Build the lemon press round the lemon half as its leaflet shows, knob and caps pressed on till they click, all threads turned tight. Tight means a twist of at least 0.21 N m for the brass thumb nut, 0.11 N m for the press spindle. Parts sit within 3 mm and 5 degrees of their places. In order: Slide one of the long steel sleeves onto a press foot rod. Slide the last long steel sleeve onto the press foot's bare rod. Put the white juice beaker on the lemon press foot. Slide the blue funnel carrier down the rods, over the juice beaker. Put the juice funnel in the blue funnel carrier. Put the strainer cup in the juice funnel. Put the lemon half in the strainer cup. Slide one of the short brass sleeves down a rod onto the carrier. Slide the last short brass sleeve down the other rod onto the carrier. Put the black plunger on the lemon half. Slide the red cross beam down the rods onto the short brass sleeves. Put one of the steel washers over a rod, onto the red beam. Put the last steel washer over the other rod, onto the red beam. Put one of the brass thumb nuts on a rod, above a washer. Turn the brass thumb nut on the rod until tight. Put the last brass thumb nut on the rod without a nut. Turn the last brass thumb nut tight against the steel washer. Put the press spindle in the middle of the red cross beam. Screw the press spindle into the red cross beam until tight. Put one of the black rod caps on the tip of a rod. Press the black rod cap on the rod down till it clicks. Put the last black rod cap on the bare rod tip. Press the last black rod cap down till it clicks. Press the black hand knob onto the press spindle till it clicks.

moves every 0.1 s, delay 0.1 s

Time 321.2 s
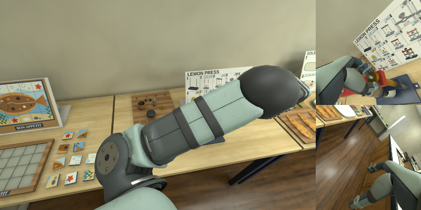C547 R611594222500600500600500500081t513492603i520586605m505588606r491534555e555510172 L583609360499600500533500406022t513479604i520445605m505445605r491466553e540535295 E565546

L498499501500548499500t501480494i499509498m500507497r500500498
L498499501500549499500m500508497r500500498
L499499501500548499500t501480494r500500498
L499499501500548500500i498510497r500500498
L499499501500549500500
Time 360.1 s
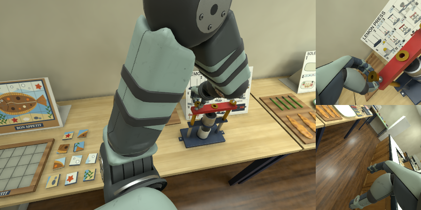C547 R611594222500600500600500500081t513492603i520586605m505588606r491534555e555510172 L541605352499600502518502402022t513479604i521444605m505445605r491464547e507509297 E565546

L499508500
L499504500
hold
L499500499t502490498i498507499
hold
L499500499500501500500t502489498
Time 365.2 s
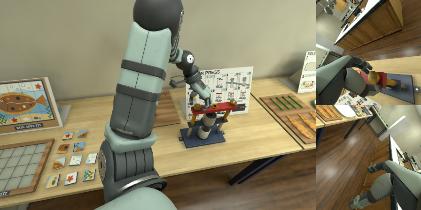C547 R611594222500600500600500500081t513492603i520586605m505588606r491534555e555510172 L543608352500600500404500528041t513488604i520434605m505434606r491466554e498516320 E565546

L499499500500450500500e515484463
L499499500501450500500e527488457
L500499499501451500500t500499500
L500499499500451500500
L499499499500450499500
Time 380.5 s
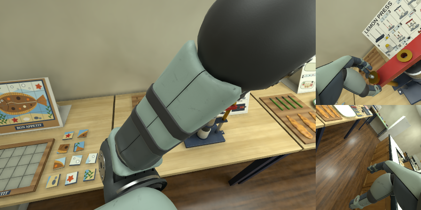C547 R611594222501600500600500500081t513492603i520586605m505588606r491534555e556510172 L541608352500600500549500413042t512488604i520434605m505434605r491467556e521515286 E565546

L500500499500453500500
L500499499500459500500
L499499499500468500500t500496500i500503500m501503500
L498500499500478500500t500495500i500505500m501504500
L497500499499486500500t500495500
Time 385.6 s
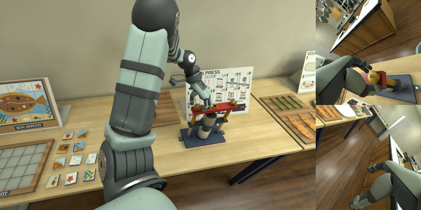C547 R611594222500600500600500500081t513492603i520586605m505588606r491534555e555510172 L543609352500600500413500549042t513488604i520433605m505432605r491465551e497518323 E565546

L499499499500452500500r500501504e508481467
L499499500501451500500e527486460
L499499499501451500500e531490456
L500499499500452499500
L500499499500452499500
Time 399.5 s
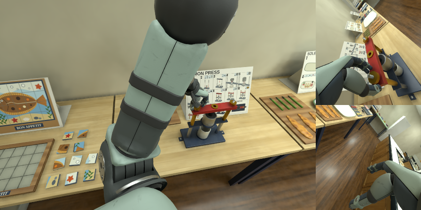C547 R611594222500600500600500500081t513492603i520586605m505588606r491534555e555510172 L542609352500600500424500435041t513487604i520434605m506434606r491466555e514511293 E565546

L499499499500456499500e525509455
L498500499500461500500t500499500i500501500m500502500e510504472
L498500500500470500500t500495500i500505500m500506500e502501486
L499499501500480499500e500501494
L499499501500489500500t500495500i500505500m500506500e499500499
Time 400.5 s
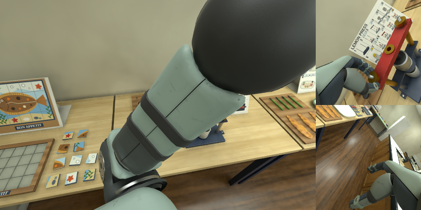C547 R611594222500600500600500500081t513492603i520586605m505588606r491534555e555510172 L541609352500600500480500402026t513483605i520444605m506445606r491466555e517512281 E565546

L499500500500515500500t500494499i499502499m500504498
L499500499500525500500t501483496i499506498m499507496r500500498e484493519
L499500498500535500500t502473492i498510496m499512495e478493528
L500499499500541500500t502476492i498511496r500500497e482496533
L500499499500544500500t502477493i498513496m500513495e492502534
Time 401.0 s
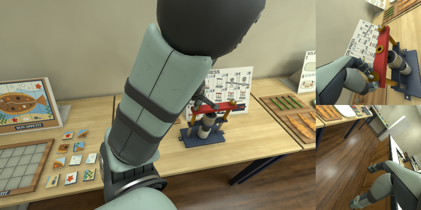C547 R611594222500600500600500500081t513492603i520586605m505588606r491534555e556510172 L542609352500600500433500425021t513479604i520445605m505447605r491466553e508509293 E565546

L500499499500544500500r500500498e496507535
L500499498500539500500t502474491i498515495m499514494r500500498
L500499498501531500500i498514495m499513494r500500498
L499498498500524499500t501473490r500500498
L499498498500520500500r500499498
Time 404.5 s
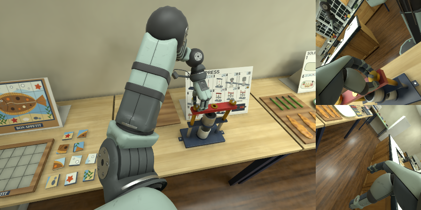C547 R611594222500600500600500500081t513492603i520586605m505588606r491534555e555510172 L542609351501600500461500592020t513479604i519444605m505448605r491464547e503528332 E565546

L497499498500513501500e499507507
L497499499500512500500
L497499499500507500500
hold
Lt495475491
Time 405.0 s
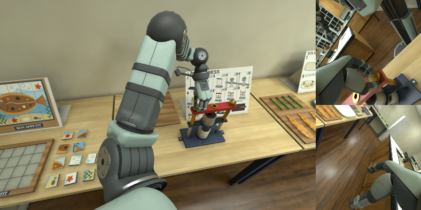C547 R611594222500600500600500500081t513492603i520586605m505588606r491534555e555510172 L542609351501600500475500597020t513479604i519444605m505448605r491464547e503530334 E565546

hold
L497499499500501500500
L497499499500506500500
L497499499500512501500
L497499499500513501500
L497499499500511500500e500504504
L497499499500507500500
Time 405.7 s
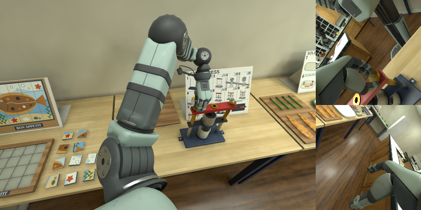C547 R611594222500600500600500500081t513492603i520586605m505588606r491534555e555510172 L542609351500600500490500600020t512479604i519444605m505449605r491464547e504532335 E565546

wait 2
Lt494475491i499516495
Lt496481494i499512496m500509496
Lt498493498i500504499m500503499
Lt500501500i499500500m500499500
L497499499500499500500i500499500
L497499498500497500500t499501500m500499500
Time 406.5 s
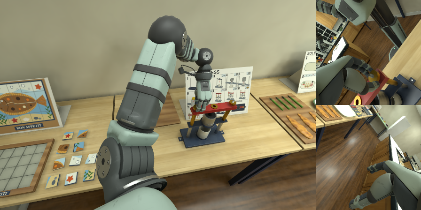C547 R611594222500600500600500500081t513492603i520586605m505588606r491534555e555510172 L543609351501600500493500600024t513480604i519442606m504447605r491464547e504532335 E565546

L497499498500491500500t499501500i500499500
L497499499500484501500t499503500i500498500m500497500
L498499499500474501500t500506500i500493500m501491500r500501502
L499500498500465500500t500507500i501491500m501486499r500502505
L499499498501460500500i501494500m501487499r500502505
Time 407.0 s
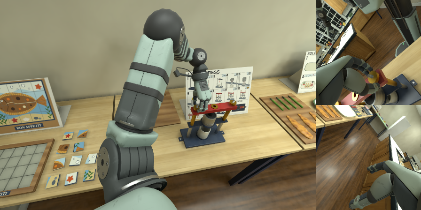C547 R611594222500600500600500500081t513492603i520586605m505588606r491534555e555510172 L542609351500600500449500586039t512486604i519434606m505436605r492465550e501527331 E565546

L500499499501458500500i501498500m501494500r500502506
L500499499500461500500t500501500m501500500r500501504
L500499499500467499500t500496500i500502500r500500503
L499499500501476499500t500494500i500505500m500504500
L499499500501485500500i500505500m500505500r500500501
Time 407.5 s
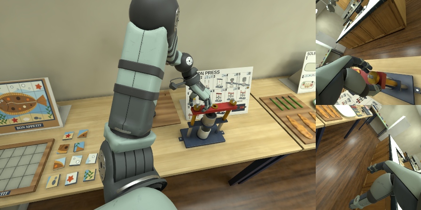C547 R611594222500600500600500500081t513492603i520586605m505588606r491534555e556510172 L543609352501600500410501544038t512485604i520435606m506434605r492466555e497518323 E565546

L499499499500491500500t500496500i500506500
L499499499500496500500t500496500i500506500m500505500
Lt500496500i500506500m500505500
L500499498500501500500t500496500i500506500m500505500
L500499498500507500500t500496500m500505500
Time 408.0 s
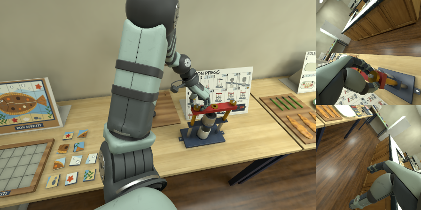C547 R611594222500600500600500500081t513492603i520586605m505588606r491534555e556510172 L543609352500600500407500538025t512480605i520443606m506442605r492466556e497516321 E565546

L499499498500513500500t500501500i500501499m500505500
L499499499500516500500m500505500
L499500499500516500500t500498499i500503499m499500500
L499500498500516500500t501487497i499509498m499504498r500500499
L498499498500516500500t502477493i498514497m499508496r500500497
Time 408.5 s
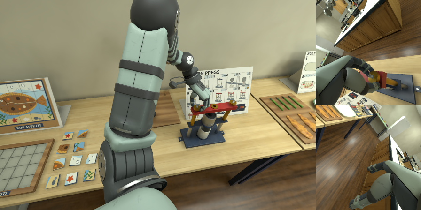C547 R611594222500600500600500500081t513492603i520586605m505588606r491534555e555510172 L543609352500600500423500564023t513480604i520444605m505446605r492466555e498520325 E565546

L498499498500516500500t502473490i498516495m500511495
L499499498500516500500t502472489i498518494m500511495
L499499498500514500500t500472490r500500498
L498499497500511500500t498473490i497518494r500500498
L498499497500506500500r500500498
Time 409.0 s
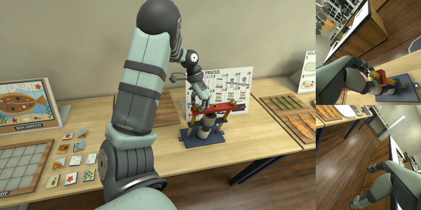C547 R611594222500600500600500500081t513492603i520586605m505588606r491534555e555510172 L542609352501600500440500580020t517478604i522444606m504447604r492466552e499524329 E565546

hold
Lt496473490r500500498
hold
L498499498500502500500
L498499497500506500500t495473490r500499498
L499499497500511500500
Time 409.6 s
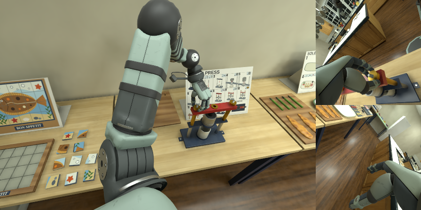C547 R611594222500600500600500500081t513492603i520586605m505588606r491534555e555510172 L542609351501600500444500583020t517478604i521444606m504446604r492466549e500525330 E565546

L499499498500513500500t494473489
L499499498500512500500
Lt493473489m501510496r500499499
L499499498500503500500
Lt491473489r500499499
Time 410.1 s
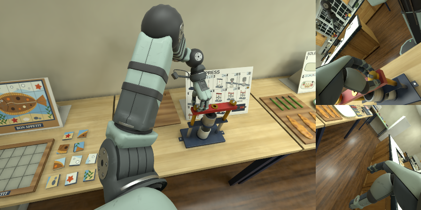C547 R611594222500600500600500500081t513492603i520586605m505588606r491534555e555510172 L542609351500600500457500590020t518478604i521445606m504446604r492465547e501527332 E565546

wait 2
Lt490473489
hold
L500499497
Lt489473489
hold
Lt488473488
hold
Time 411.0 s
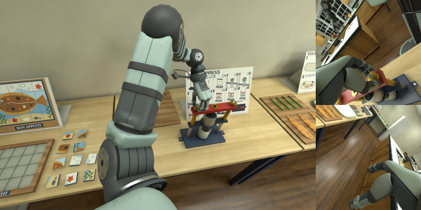C547 R611594222500600500600500500081t513492603i520586605m505588606r491534555e556510172 L543609351500600500457500590020t517478604i520445606m505446604r492464547e501527331 E565546

Lt489479492i498513496m501506498
L499499498501500500500t491483495i498510497m501504499
L499499498501496500500t493486496i499508497m501503499
L499499497500491500500t496489497i499507498m500502499
L499499498500487500500t502492498i499506498
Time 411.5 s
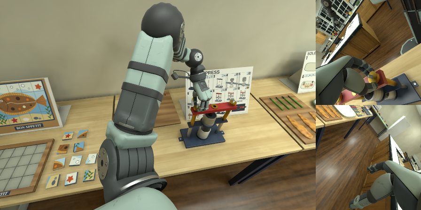C547 R611594222500600500600500500081t513492603i520586605m505588606r491534555e555510172 L542609351500600500450500587021t508479604i521446605m506446605r492464547e500525330 E565546

L498499498500483500500t503492499i499505499m500501500
L499498498500481500500t504493499i499504499m500501500r500500501
L499498498500481500500t506494500
L499499499500486500500r500500502
L499499499500493500500t509494499
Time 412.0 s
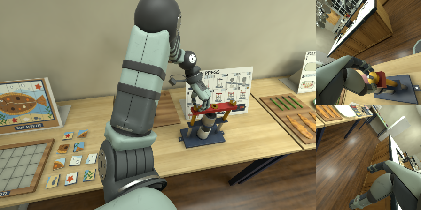C547 R611594222500600500600500500081t513492603i520586605m505588606r491534555e555510172 L542609351500600500425500566022t505479604i521446605m506444605r492464548e498521326 E565546

Lr500501502
Lt510494499
hold
Lt505497501i499502500m500501500
Lt499500500i500501500m500501500r500499499
Lt500501500i500499500m500499500
hold
Lt501501500i500499500m500498500
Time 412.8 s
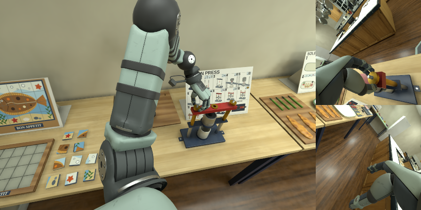C547 R611594222500600500600500500081t513492603i520586605m505588606r491534555e555510172 L542609351500600500425500566024t505481604i521444606m506443605r492464549e498521326 E565546

Lt501501500i500499500
Lt501505500i500494500m500495500r500500501
Lt504508500i500488499m500492499r500501503
Lt505506501i499490500m500493500r500501504
Lt505503501i499495500r500501504
Lt504500500r500501504
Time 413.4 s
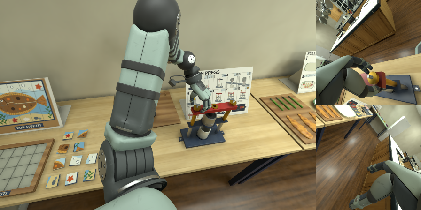C547 R611594222500600500600500500081t513492603i520586605m505588606r491534555e556510172 L542609351500600500424500565041t510488604i521433606m506435605r492465552e498521326 E565546

Lt503499500
L499496498
L499489498
L500482503500499500500
L502476512500496500500
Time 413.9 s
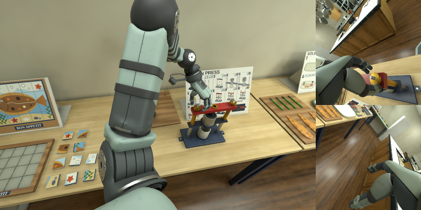C547 R611594222500600500600500500081t513492603i520586605m505588606r491534555e555510172 L542605352500600500424500565040t512487604i520434606m506434606r492466555e496519325 E565546

L505478524500493500500t500502500i500498500m500498500
L508488538500489500500
L506499547500486500500
L500504549501484500500
L490508546501483500500
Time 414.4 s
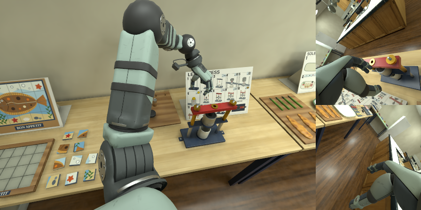C547 R611594222500600500600500500081t513492603i520586605m505588606r491534555e555510172 L545601376500600500410500544044t512489604i520432606m506433606r492466555e490527335 E565546

L478512539501483500500
L470515533501484500500
L466516530501484499500
L464518530501484499500
L464519529500484500500
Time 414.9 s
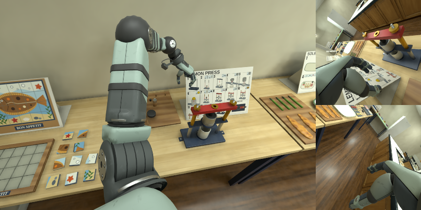C547 R611594222500600500600500500081t513492603i520586605m505588606r491534555e556510172 L530609394501600500401501517044t512489604i520432606m506433606r492466555e482536342 E565546

L465521528500484501500
L465523526501483500500
L465526522501483500500
L465529518500483500500
L466532515500484500500
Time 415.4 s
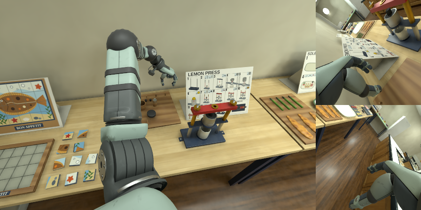C547 R612594222500600500600500500081t513492603i520586605m505588606r491534555e556510172 L509625409501600499402501481044t512489604i520432606m506433606r492466555e473545347 E565546

L467535513501484501500
L469536511501484501500
L474535508501486500500
L481530505501490500500
L491521502
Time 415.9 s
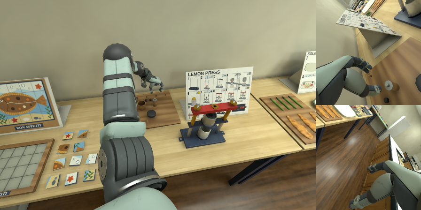C547 R612594222500600500600500500081t513492603i520586605m505588606r491534555e556510172 L496643414500600500409500459044t512489604i520432606m506433606r492466555e468556350 E565546

L498511500500499500500
L501503498
hold
hold
L499499499
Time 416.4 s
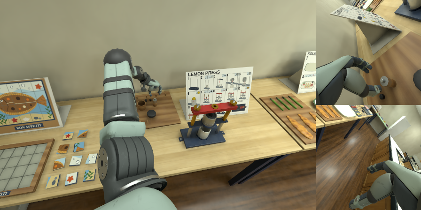C547 R612594222500600500600500500081t513492603i520586605m505588606r491534555e556510172 L496646414500600500409500458044t512489604i520432606m506433606r492466555e467558351 E565546

L499499499
hold
L500501498
L500506498
L499512498
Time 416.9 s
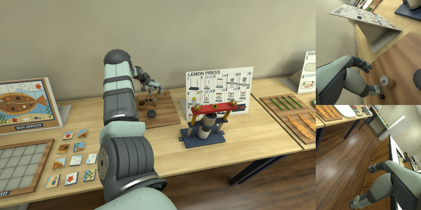C547 R612594222500600500600500500081t513492603i520586605m505588606r491534555e556510172 L496649414500600500409500458044t512489604i520432606m506433606r492466555e467559351 E565546

L499517498
L499520498t500496500i500504500m500504500
L500520499i499502500m500502500
L500517499t501491499i499504499m500504499r500500499
L499513498t500498500i500502500m500501500r500500501
